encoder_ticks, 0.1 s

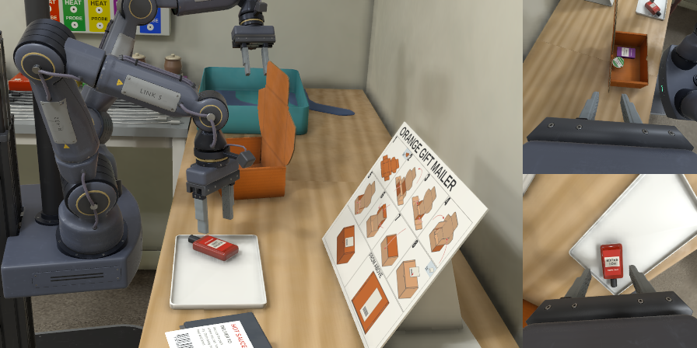R joints -7 -10 -23 116 -27 66 40, 304 -373 73, 5 -5 -100, -74 -68 -1, 70. L joints -17 26 -27 59 25 99 -93, 510 188 237, 0 -56 -83, -100 -2 1, 40. Torso joints 342. Base. Camera 83 -1623 677, 22 90 -37, 97 -23 3
1971,1932,1790,3364,1739,2804,2506,70,1860,2341,1745,2714,2336,3175,991,40,342,0,0,2048

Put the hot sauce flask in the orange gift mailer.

1977,1935,1787,3362,1733,2805,2511,70,1860,2341,1745,2714,2336,3175,991,40,342,0,0,2048
